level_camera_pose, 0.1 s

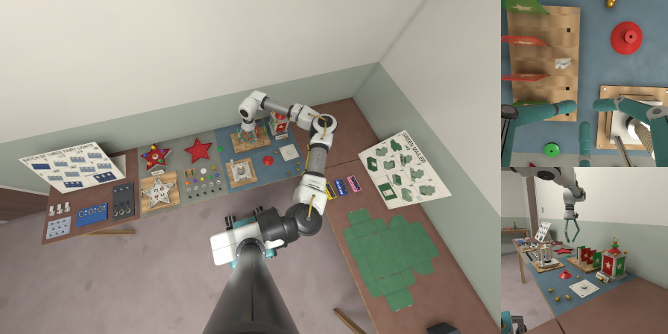R -14 949 555, 0 100 -1, -21 -1 -98, 24, tips 0 -18 199, 17 9 199, -16 10 199. Base. Camera 1142, 0 93 36, 100 0 0
R497737389500600499479499402024t500500500i500500500m500500500 B500500500

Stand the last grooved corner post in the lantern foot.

R507739400500600500477500403024
